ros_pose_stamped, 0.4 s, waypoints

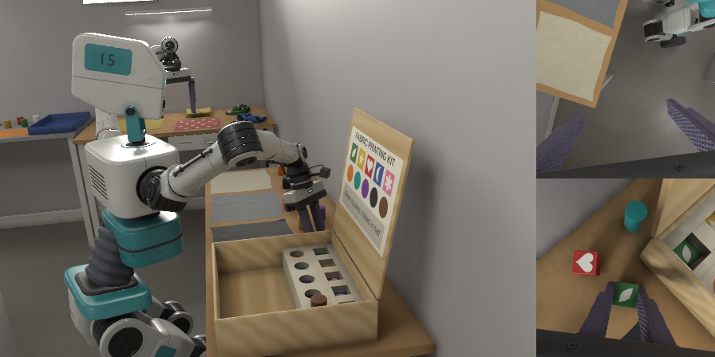R 402 -430 34, 7 -30 -95, -98 -21 0, 33. L 363 380 308, -1 0 -100, -100 0 1, 128. Base. Camera -351 -1337 642, 52 79 -33, 82 -56 -5
right_pose: {position: {x: 0.4019, y: -0.4305, z: 0.0344}, orientation: {x: 0.769, y: -0.620, z: 0.123, w: 0.097}}
right_gripper: {position: 0.0333}
left_pose: {position: {x: 0.3628, y: 0.3802, z: 0.3081}, orientation: {x: 0.708, y: -0.706, z: -0.001, w: 0.004}}
left_gripper: {position: 0.1280}
base: {forward: 0.0000, left: 0.0000, turn_left: 0.000}

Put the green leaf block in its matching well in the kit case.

right_pose: {position: {x: 0.4022, y: -0.4305, z: 0.0684}, orientation: {x: 0.769, y: -0.620, z: 0.123, w: 0.097}}
right_gripper: {position: 0.0275}
